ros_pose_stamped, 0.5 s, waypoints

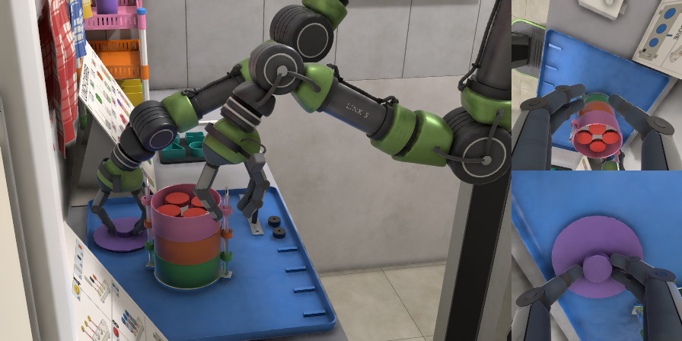R 685 -108 32, 0 0 -100, -98 17 0, 37, tips 0 -28 145, 12 26 147, -12 26 147. L 511 188 226, 0 -1 -100, 97 26 0, 30, tips 0 24 145, 12 -23 146, -12 -23 146. Base. Camera 660 1103 761, -18 -87 -45, -98 19 2
right_pose: {position: {x: 0.6855, y: -0.1079, z: 0.0321}, orientation: {x: -0.643, y: 0.766, z: 0.001, w: 0.001}}
right_gripper: {position: 0.0366}
right_thumb: {thumb_x: 0.0000, thumb_y: -0.0275, thumb_z: 0.1452}
right_index: {index_x: 0.0115, index_y: 0.0260, index_z: 0.1467}
right_middle: {middle_x: -0.0115, middle_y: 0.0262, middle_z: 0.1468}
left_pose: {position: {x: 0.5108, y: 0.1884, z: 0.2259}, orientation: {x: 0.608, y: 0.794, z: -0.003, w: 0.002}}
left_gripper: {position: 0.0303}
left_thumb: {thumb_x: 0.0000, thumb_y: 0.0243, thumb_z: 0.1453}
left_index: {index_x: 0.0115, index_y: -0.0229, index_z: 0.1462}
left_middle: {middle_x: -0.0115, middle_y: -0.0233, middle_z: 0.1461}
base: {forward: 0.0000, left: 0.0000, turn_left: 0.000}

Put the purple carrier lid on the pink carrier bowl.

right_pose: {position: {x: 0.6856, y: -0.1075, z: 0.0519}, orientation: {x: -0.643, y: 0.766, z: -0.003, w: -0.001}}
right_gripper: {position: 0.0169}
right_thumb: {thumb_x: 0.0000, thumb_y: -0.0152, thumb_z: 0.1421}
right_index: {index_x: 0.0115, index_y: 0.0156, index_z: 0.1447}
right_middle: {middle_x: -0.0115, middle_y: 0.0152, middle_z: 0.1445}
left_pose: {position: {x: 0.5110, y: 0.1885, z: 0.2258}, orientation: {x: 0.608, y: 0.794, z: -0.003, w: 0.002}}
left_thumb: {thumb_x: 0.0000, thumb_y: 0.0236, thumb_z: 0.1452}
left_index: {index_x: 0.0115, index_y: -0.0231, index_z: 0.1462}
left_middle: {middle_x: -0.0115, middle_y: -0.0234, middle_z: 0.1461}
